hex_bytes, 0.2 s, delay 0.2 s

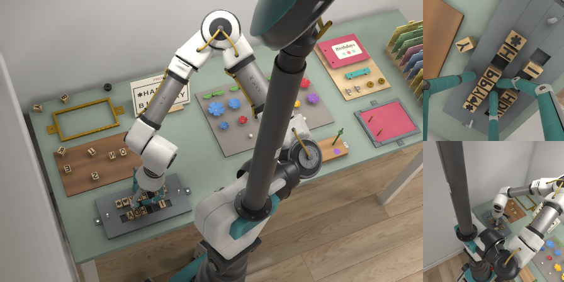R -43 1543 680, -18 98 -4, 42 4 -90, 31, tips 0 -41 200, 11 6 200, -11 6 200. Base. Camera 1572, 10 86 50, 99 -11 0

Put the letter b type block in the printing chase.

76364C7218398228D4D2D8008147FA80380E7FE800800800800800800
